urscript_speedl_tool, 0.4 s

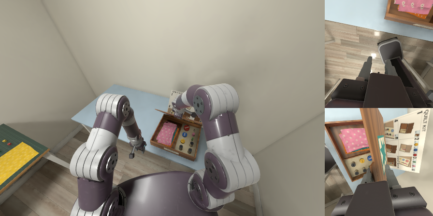R 125 583 492, 16 90 39, 32 -43 84, 37. L -155 757 313, 0 100 1, 93 0 -37, 39. Base. Camera 939, 0 72 69, 100 0 0

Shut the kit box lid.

speedl(in_tool([0.000, -0.122, 0.037, -0.11, 0.00, 0.01]), a=5) # right
rq_move(155) # right
speedl(in_tool([0.002, -0.001, 0.001, 0.00, 0.00, 0.00]), a=5) # left
rq_move(149) # left
set_base([0.000, 0.000, 0.000])
